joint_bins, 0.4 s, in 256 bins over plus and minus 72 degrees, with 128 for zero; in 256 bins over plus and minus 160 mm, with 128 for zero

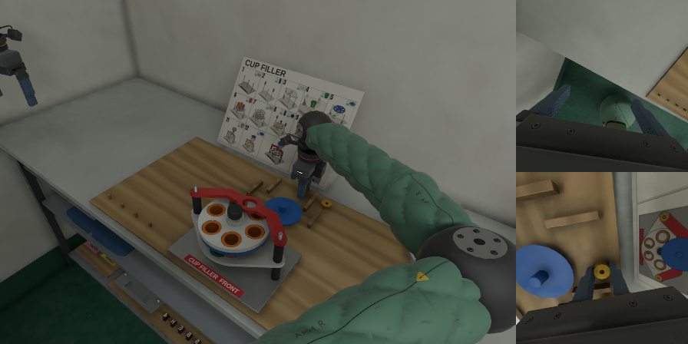R joints 100 48 -109 86 -83 79 -42, 884 -365 23, 0 0 -100, 98 -21 0, 27. L joints 114 64 -101 107 103 -97 43, 714 404 237, 0 0 -100, 0 -100 0, 110. Torso joints 524. Base. Camera 167 -450 647, 75 24 -62, 33 -94 4

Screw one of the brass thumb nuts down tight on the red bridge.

134 133 128 138 129 132 122 43 128 128 128 128 128 128 128 255 129 128 128 128
